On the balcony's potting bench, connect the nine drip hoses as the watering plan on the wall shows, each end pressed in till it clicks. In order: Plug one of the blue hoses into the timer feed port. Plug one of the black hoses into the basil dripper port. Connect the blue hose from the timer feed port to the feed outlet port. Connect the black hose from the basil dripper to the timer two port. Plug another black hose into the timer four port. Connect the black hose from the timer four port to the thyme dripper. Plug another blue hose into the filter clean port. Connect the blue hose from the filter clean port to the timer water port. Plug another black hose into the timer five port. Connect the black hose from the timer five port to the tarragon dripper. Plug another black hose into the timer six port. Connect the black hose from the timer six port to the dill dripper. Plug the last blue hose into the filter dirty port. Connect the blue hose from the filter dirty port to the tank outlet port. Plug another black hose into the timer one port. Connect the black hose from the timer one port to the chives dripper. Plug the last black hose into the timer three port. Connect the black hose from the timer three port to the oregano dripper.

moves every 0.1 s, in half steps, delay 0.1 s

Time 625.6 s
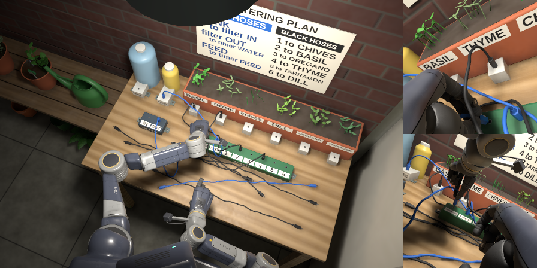C564 R491846352491587548534458584026t516518606i516575607m507544574r490540566l478539560e551850280 L500852416507599511496512401000t516460623i524447625m506449624r490459561l478459555e419800361

hold
L500502498
L500504498
L500506498
L502508498
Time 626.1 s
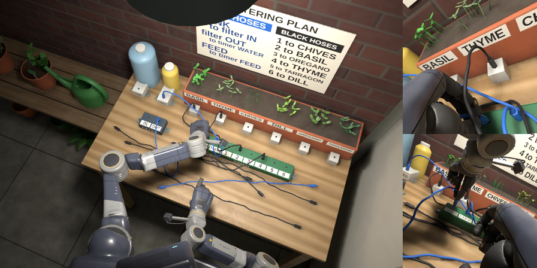C564 R491846352491587548534458584026t516518606i516575607m507544574r490540566l478539560e551850280 L500853417507599511496512401000t516460623i524447625m506449624r490459561l478460555e419801361

L506512501
L508516503
L506514501e512500502
L504512499500502502500
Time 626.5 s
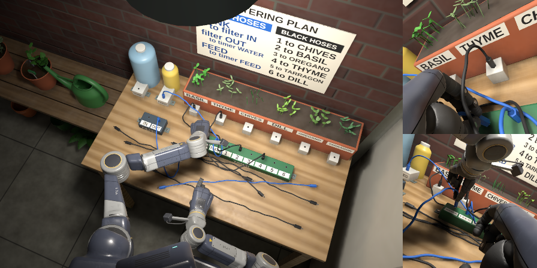C564 R491846352492587548534457584026t516518606i516575607m507544574r490540566l478539560e551850280 L500854418507599512496512401000t516460623i524448625m506449624r490459561l478459555e420802361

hold
hold
hold
L501502496
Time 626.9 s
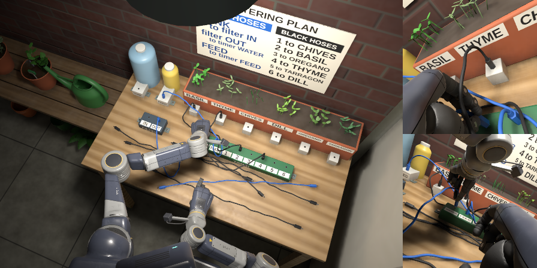C564 R491847352492587548534458584026t516518606i516575607m507544574r490540566l478539560e551850280 L501855418506599512496513401000t516459623i524447625m506448625r490459561l478460555e421801362

L498496498
L498492502
L496488501
L496488499
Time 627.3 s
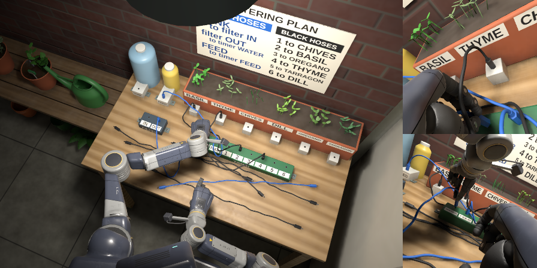C564 R491847353491587548534458584026t516518606i516575607m507544574r490540566l478539560e551850280 L501854419506599512495512401000t516459623i524447625m506448625r490459561l478460555e420800362

hold
hold
L502498498
L500498498
L496500499
